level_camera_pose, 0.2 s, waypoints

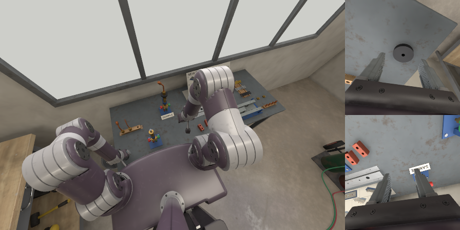R 74 710 374, -7 96 29, -98 0 -22, 51. L -347 881 174, -13 97 21, -84 0 -54, 76. Base. Camera 1728, 0 86 50, 100 0 0
R518677344493596529402500478051 L413720293487597521416500446076 B500500500

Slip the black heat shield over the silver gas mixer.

R518677343 L413724294
